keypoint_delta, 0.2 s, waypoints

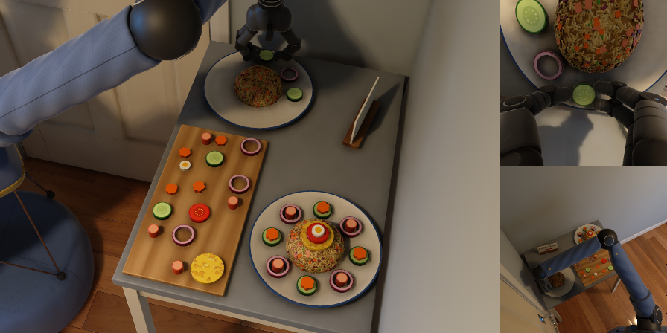R 61 1149 1207, -1 100 1, -100 -1 8, 31, tips 0 -29 159, 15 24 160, -15 25 160. Base. Camera 1181, 1 80 60, 100 -2 0

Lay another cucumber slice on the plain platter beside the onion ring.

R501516499485499500514500498t500503499i500498499m500497499 B500500500
